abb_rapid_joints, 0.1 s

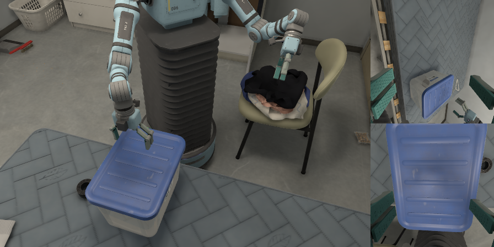R joints 46 28 63 23 -107 33, 487 -405 391, 7 2 -100, -71 -70 -7, 120. L joints 40 21 93 53 -98 62, 538 199 510, 46 -53 -71, 53 -48 70, 120. Torso joints 283. Camera 1195 -552 1216, -62 31 -72, 45 89 0
T_ROB_R: MoveAbsJ [45.9,27.7,62.9,22.7,-107.2,32.9], vmax, fine, tool0;
T_ROB_R: g_MoveTo 120.0;
T_ROB_L: MoveAbsJ [40.2,20.7,92.9,53.3,-97.7,61.9], vmax, fine, tool0;
T_ROB_L: g_MoveTo 120.0;
Set_torso [282.6];

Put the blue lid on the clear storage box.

Stop;
